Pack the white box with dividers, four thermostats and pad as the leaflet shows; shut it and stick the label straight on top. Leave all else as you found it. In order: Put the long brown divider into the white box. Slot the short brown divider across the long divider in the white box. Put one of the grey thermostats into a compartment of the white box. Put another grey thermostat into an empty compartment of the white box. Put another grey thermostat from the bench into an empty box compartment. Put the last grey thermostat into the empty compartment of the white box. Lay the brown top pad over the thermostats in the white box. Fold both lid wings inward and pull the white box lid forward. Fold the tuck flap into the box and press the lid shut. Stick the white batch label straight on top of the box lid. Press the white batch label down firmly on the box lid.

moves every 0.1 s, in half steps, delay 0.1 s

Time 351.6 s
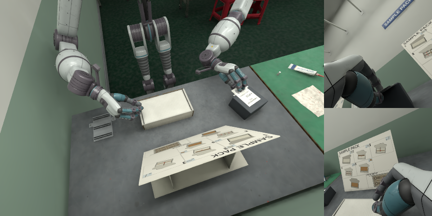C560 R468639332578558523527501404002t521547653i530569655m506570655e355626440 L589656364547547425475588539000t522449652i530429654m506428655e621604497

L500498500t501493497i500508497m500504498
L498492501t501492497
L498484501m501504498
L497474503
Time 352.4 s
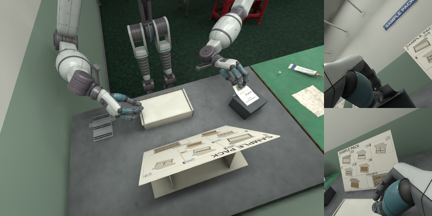C560 R468639332578558523527501404002t521547653i530569655m506570655e355626440 L588647365547547425474588540000t522447652i530431654m506430654e624600498

L485444510e515478505
L474440507
L453454504500504500500
L431468499498508501500
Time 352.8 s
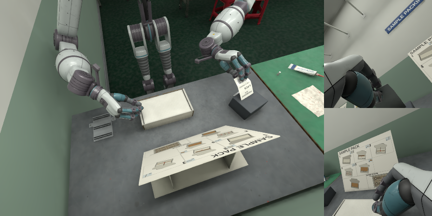C560 R468639332578558523527501404002t521547653i530569655m506570655e355626440 L585636367547547425474588540000t522447652i530431654m506430654e626597498

L407484490497508503500
L393494484496508501500e456564467
L382500480496508501500e446570459
L381502481496508501500e441570459
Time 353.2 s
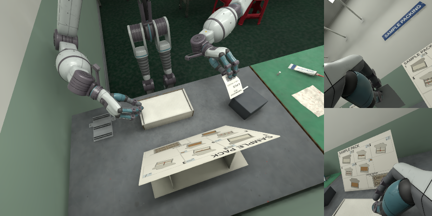C560 R468640332578558523527501404002t521547653i530569655m506570655e355626440 L566632365543546422476589539000t522447652i530431654m506430654e618608493

L379504483497508503500e432572461
L381506484497506503500e428570459
L381502481497506503500e424568458
L381502481497506503500e421562457
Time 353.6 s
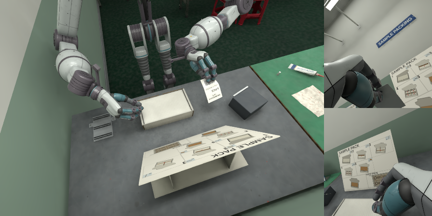C560 R468639332578558523527501404002t521547653i530569655m506570655e355626440 L541633361539545419476589538000t522447652i530431654m506430654e604623484

L381504481498506504500e418558457
L381500481498506504500e417552456
L381502481501508504500e415548457
L384502482502508506500e418544460
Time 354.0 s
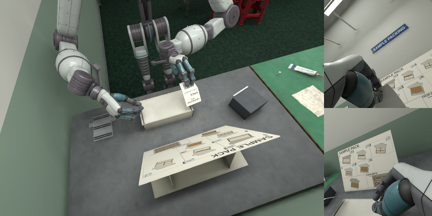C560 R468639332578558523527501404002t521547653i530569655m506570655e355625440 L517633357535545418475589538000t522447652i530431654m506430654e586634476

L395500482502508506500e423536463
L409498484504508505500e436526468
L436500487503506503500e453516477
L458500491503504503500e471508485
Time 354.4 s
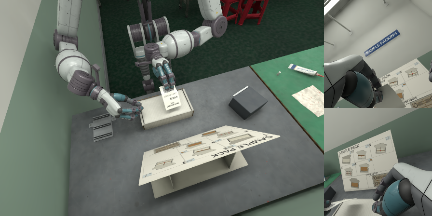C560 R468639332578558523527501404002t521547653i530569655m506570655e355626440 L497633354530547417475588541000t522447652i530431654m506430654e573640469

L482502497e489504494
L494500500
L500500500500502500500
L500498500
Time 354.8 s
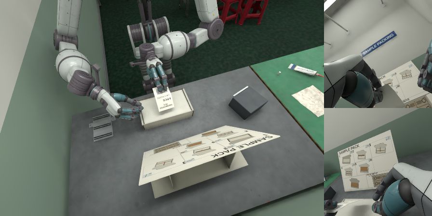C560 R468640332578558523527501404002t521547653i530569655m506570655e355626440 L493633353528548417474587542000t522447652i530431654m506430654e571640468

hold
L500504500t501495498m500504498
L500504497
L502508496499502498500
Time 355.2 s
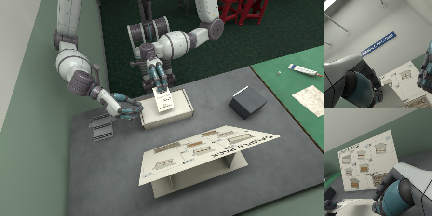C560 R468639332578558523527501404002t521547653i530569655m506570655e355626440 L493633353528548417474587542000t522447652i530431654m506430654e571640468

L503512492500504497500
L505518490502504496500
L504522489502504496500
L502526490
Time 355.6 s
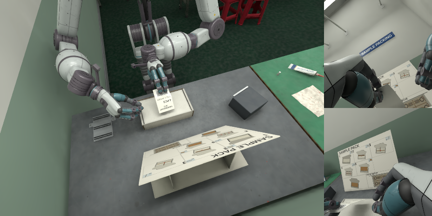C560 R468639332578558523527501404002t521547653i530569655m506570655e355626440 L494636351527548416477587543000t522448652i530432653m506431653e573639468

R503502500 L502524493502502499500
R508504501 L502520499
R516508500 L500518503500502500500
R524510498 L498520507
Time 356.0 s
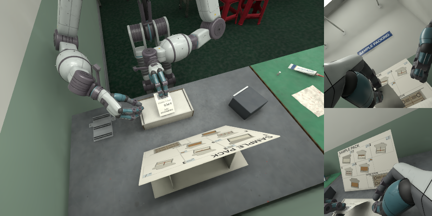C560 R469640332578558523527501404002t521547653i530569655m506570655e356626440 L494640350526548416478587543000t522448652i530432653m506431653e573639468

R531512497499500498500e529520496 L496522511
R534514497 L495524515
R537518500 L496528517e498500507
R537516497 L497528515e500500506
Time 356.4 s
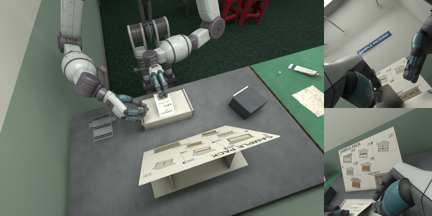C560 R475643332578558523527500404002t521547653i530569655m506570655e362630439 L493645353526548416479588543000t522448652i530432653m506431653e573640470

R537516497 L498528513
R537520497 L496526511
R537514497 L498514504
R536514498 L498508501
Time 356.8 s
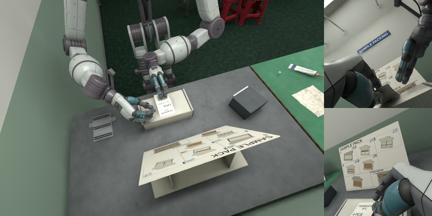C560 R482646331579558523527500404002t521547653i530569655m506570655e368633437 L492650355526548416479588543000t522448652i530432653m506431653e573640472

R531514499500502500500
R523510499
R516508500
R507504499
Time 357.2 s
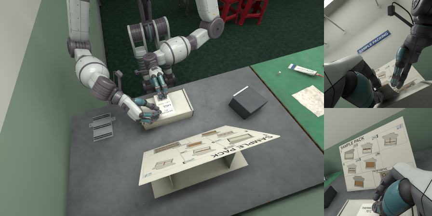C560 R488648331579558522527500404002t521547653i530569655m506570655e372635437 L492651355526548416479588543000t522448652i530432653m506431653e572640472

hold
hold
hold
R503500500 L501500502500502500500
R505502503 L504500502500506500500
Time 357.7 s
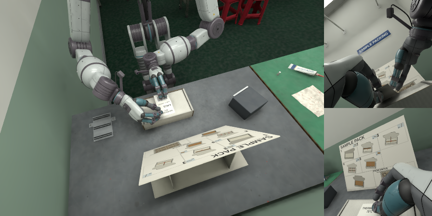C560 R489649331579558522527500404002t521547653i530569655m506570655e372636437 L492651355526548416479588543000t522448652i530432653m506431653e573640472

R508502503 L506500500500508500500
R510504505
R511504504
R510504505
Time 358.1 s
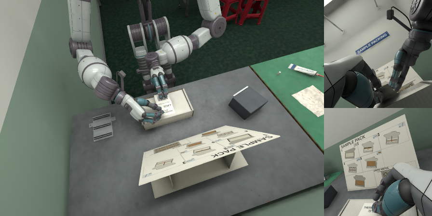C560 R491650331579558522527500404002t521547653i530569655m506570655e374636437 L493651355522548415480588544000t522448652i530432653m506431653e575639472

R508504503
R505508503
R504510502
R501512502
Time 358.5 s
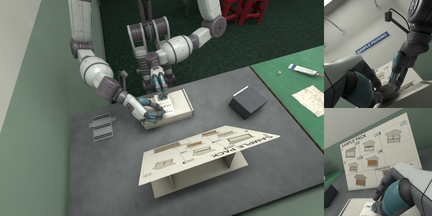C560 R492651332579558522527500404002t521547653i530569655m506569654e375637437 L493651355522548415480588544000t522448652i530432653m506431653e575639472

R501514502
R500500500
Lt500496500i499504499
Rm499502501
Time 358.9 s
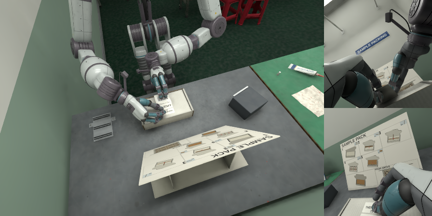C560 R492651332579558522527500404002t521547653i530569655m506569654e375637437 L493651355522548415480587544000t522448652i530432653m506431653e575639472

Lt500496499
Li500505498
Rm500502501
R500502500 Lt500496499i500504499
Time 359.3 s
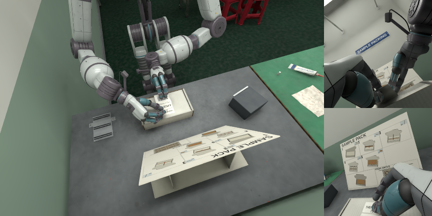C560 R492651332579558522527500404002t521547653i530569655m505569654e375637437 L493651355522548415480588544000t522448652i529432654m506431653e575639472

Lt500498500i500501500m500501500
R501504502 Lt500500501i500499500m500499500
Rm500502501 Lt500501500
L502500496504500502500i500499500m500499500
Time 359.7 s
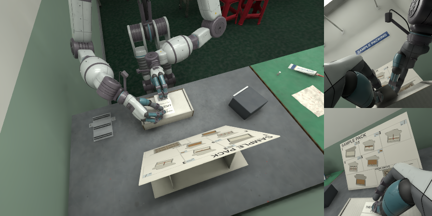C560 R492651332579558522526500404002t521547653i530569655m506569654e375637437 L493651355522548415480588544000t522449653i530431654m506430654e575639472

R501504502502498499500 L503496495515500503500t500502500i500499500m500499500
L503490492526500506500t500504500i500496500m500497500
Rm500502501 L503486492533500508500t500511500i500493500m500493500
L502488490538500510500t499517500i500489501m500489501e499498490
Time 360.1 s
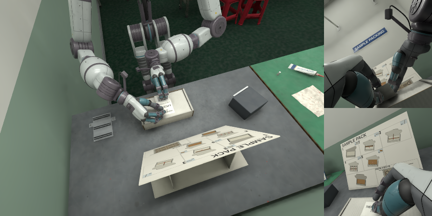C560 R492651332579557523527500404002t521547653i530569655m506570654e374637437 L493650354521558422478581554003t522451653i530429654m506428654e575639472

L504490489539502508500t499520500i500489501m500489501
R503504500m499502502 L504492486539502508500t499517499
L502496487539502508500t499512499i500497500m500498500
L501496489539500511500e488500468
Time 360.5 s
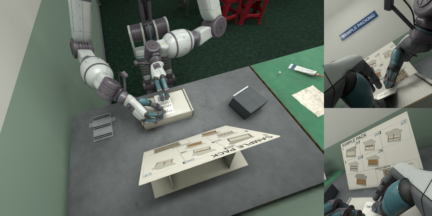C560 R492651332579557523527500404002t521547653i530569655m506569654e374636437 L494650353516578440475562574034t522471652i530417655m506416655e574639468

L501496492539502511500t499504500e490500464
Rm500504502 L500498494540502510500t499501501
L502502496540502510500t499499501
Rm500505502 L502500496539502508500t499498501e483496459
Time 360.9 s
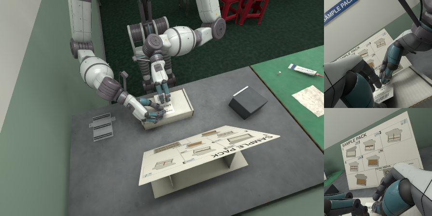C560 R492651332579557523527500404002t521547653i530569655m506568654e374637437 L494650352510591460472542587037t521474652i530417655m506417655e573639463

L502502496539502508500t500497501
Rm499505502 L502504496540502510500t501495500
Rm499505502 L500506497539500511500t501495500
R499502498 L499506498538500510500e479496460
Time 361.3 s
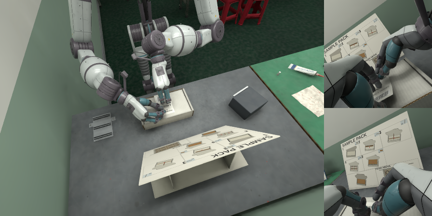C560 R492651333579557523527500404002t521547653i530569655m506569654e374637437 L493651353503599489472511595033t521470653i530417655m506417655e568638454

R493498498 L499506498531502508500
R486492496m500506502 L500504497524502506500t500499500
R467488499
R449488505m501500500 L500500500
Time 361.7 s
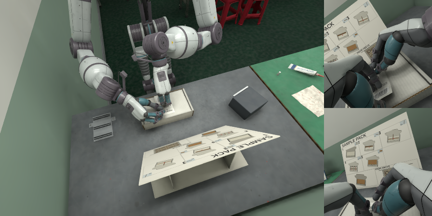C560 R490650332579557523527501404004t522547653i530569655m505574656e372636437 L493653353497600508473491596030t522468653i530417655m506417655e565638449

R431494509m500496499
R428500509500500500500 L498498501500500500500
R440510507m500497499
R460514506
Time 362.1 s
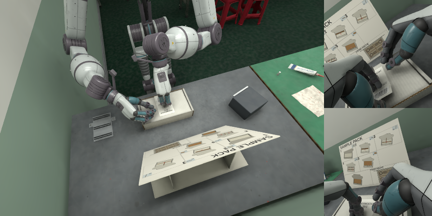C560 R477649334579557522527500404003t522547653i530569655m506571655e362630441 L493652354497600509473491596030t522468653i530417655m506417654e565638449

R477516504
R489514502
hold
R497506500
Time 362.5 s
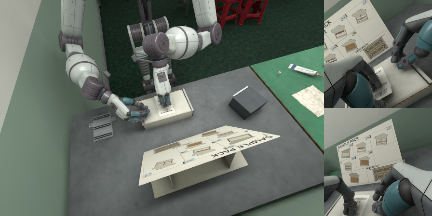C560 R473651334579557522527500404003t522547653i530569655m506570655e360629443 L493652353497600509473491596030t522468653i530417655m506417654e565638449

L500502500
hold
Rm499499499
hold
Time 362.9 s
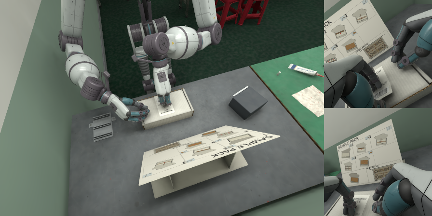C560 R473651334579557523527500404003t522547653i530569655m506570654e360629443 L493653354497600509473491596030t522468653i530417655m506417654e565638449

hold
L498502501
L496502501
Rm500500501 L493504504
L492502507
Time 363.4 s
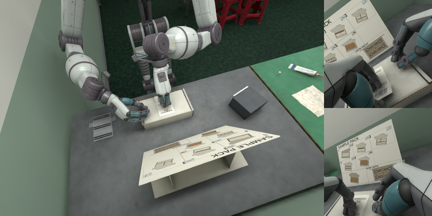C560 R473651334579557522527500404002t522547653i530569655m506570654e360629443 L493653354497600509473491596030t522468653i530417655m506417655e564638449

L491504513
L490504522
L489502530
L486502533
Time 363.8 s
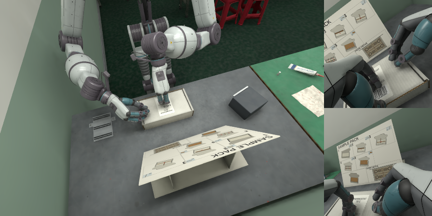C560 R473651334579557522527500404002t522547653i530569655m506569654e360629443 L491653357497600509473491596031t522468653i530416655m506417654e564639452

L481502524
Rm499501501 L481500503
L488500476
L499502453
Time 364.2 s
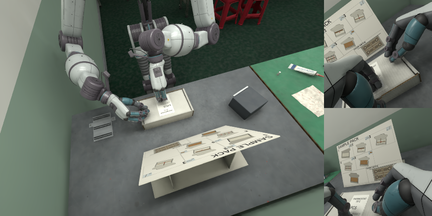C560 R473651334579557522527500404003t522547653i530569655m506570655e359629443 L488653360497600509473491596030t522468653i530417655m506417654e561640452

L512502437
L519502430
L521504429
Rm500501500 L523506435i500497501
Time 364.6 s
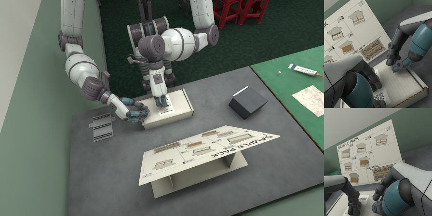C560 R473651334579557522527500404002t522547653i530569655m505569655e359629443 L490653348497600509473490596029t522468653i530420654m506417654e560637444

L528506450i500495501m500499500
L535506473
L538506499i501492502
R500506500 L529506525i501491502m500498501
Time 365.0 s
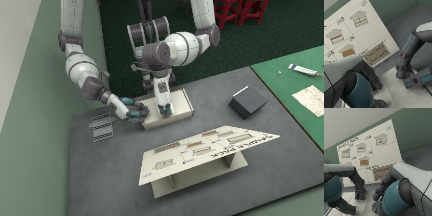C560 R473651334579557522527500404003t522547653i530569655m506570654e360629443 L495653340497600509473491596028t522468653i530421654m506417654e562636442

L514506546i500492502
L497506564m501500500
L485504571m500501500
L481502572i499502500
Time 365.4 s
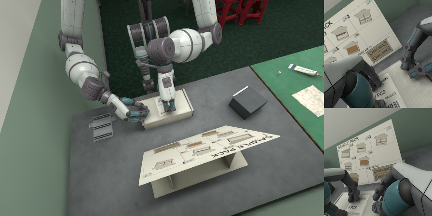C560 R473651334579557522527500404003t522547653i530569655m506570654e359629443 L497652349497600508473492596034t522468653i530411656m506416655e565638450

L481500570i500504499
Rm499501501 L482498558i500504499
L487498540i500504499
L491500523
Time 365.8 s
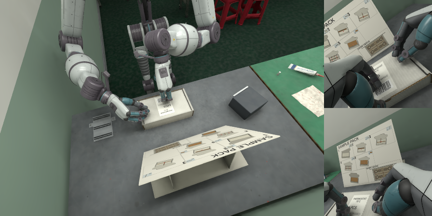C560 R473651334579557522527500404003t522547653i530569655m506570654e359629443 L494652362497600508473491596032t522468653i530414655m506417655e564640457

hold
hold
Rm500501501
hold
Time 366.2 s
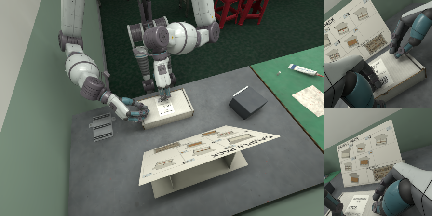C560 R473651334579557522527500404003t522547653i530569655m505570654e359629443 L493652363497600509473491596031t522468653i530416655m506417655e564640458

R500506500t500498500i500502500m500503501 L500500500t500502500i500498500m500498500
R500498500t500494500i500505500m500507501 L500492500t500505500i500495500m500494500
R499490498t500491500i500509500m500512501 L502484499t500509500i500491500m500491500
R492476491498504501500t500489500i500511500m500516500 L509474498497498503500t500511500i500490500m500489500
R483468483497510503500t500489500i500512500 L520470499494496508500t500510500i500490500m500490500
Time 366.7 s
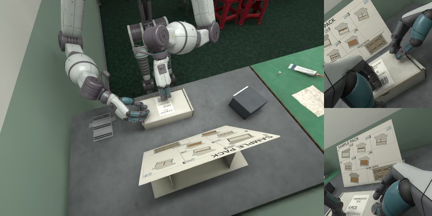C560 R472650334579557522527500404016t521540653i530576654m506578655e359629443 L493650363497600509473491596043t521474653i530410655m506410655e564640457

R465464472495518504500t500488500i500511500m500509499e500502516 L541472499488492513500
R450466461493524504500t500488500i500511500m500508500e502504524 L557478498483490520500
R436470450490530504500t500488500i500511500m500509500 L575486498478488524500
R426474442487536506500t500490500i500510500m500509500 L587490499473486526500e572486604
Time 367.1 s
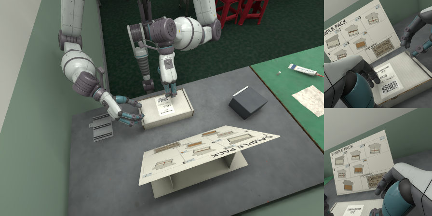C560 R465643327580560510514497401043t521526653i530590655m506590654e359629446 L501644362486599499468496595059t521482653i530402655m506402655e572639467

R418474439487538506500t500493500 L596490501473484526500e574480616
R418472439487538506500 L602486505473482526500e568476618
R425470444487534506500 L607478508473480526500e560468618
R437480454490528506500 L608482512474478525500e552466621
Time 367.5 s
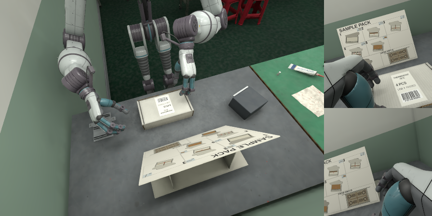C560 R448637314577562484490488401059t521518653i530598654m506598654e364633451 L520641361470593479457507590059t521482653i530402655m506402655e586635490

R456482467491522505500 L611474515471478525500
R470488478494514502500 L608476518473478524500
R487500491498508501500 L603482522473478524500
L593488522473478524500
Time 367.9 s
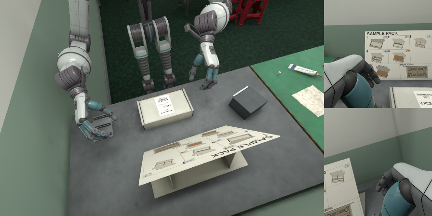C560 R440634307573563472477483404059t521518653i530598654m506598654e368635453 L541635364459581458443513581059t521482653i530402655m506402655e593627513

L578496523476480521500e479484598
L562500520479484518500
L543504513485488513500
L528504508489492509500
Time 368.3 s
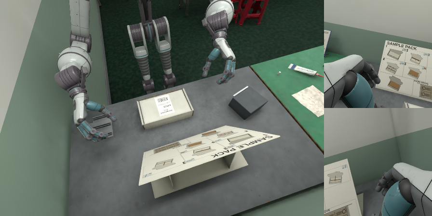C560 R439634307572563471477483404060t521518653i530598654m506598654e369636453 L556633367455567441432516571059t521482653i530402655m506402655e589624529

hold
R500502500
L500502500499498498500
hold
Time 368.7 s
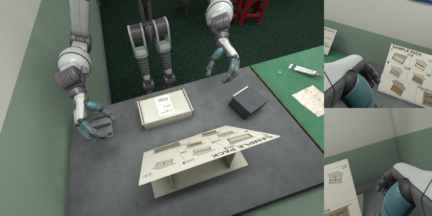C560 R439634307572563471477483404060t521518653i530598654m506598654e369636453 L558633367455564438429517569059t521482653i530402655m506402655e587625531

hold
hold
R507502505500496500500t500506500i500497500m500497500 L490502495501502502500t500494500i500504500m500504500
R516506513503492500500t500507500i500495500m500495500 L478504490501506502500t500493500i500505500m500506500
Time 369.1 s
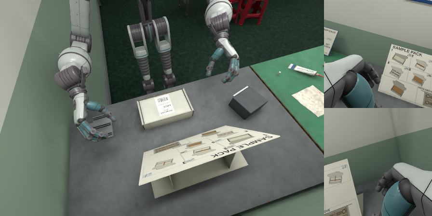C560 R440634307572563471477483404059t521518653i530598654m506598654e369636453 L559634368455564437429517568059t521482653i530402655m506402655e586625531

R531512524506486498500 L459506483503510503500i500505500
R546514534507480496500t500504500i500495500m500495500 L441510477504514505500t500496500i500505500m500506500
R559520547509472495500t500503500i500495500m500495500 L422512467505520506500t500497500i500505500m500506500e521508442
R567522553512468495500t500503500i500495500m500495500 L411514461507524508500t500497500i500505500m500506500e526508430
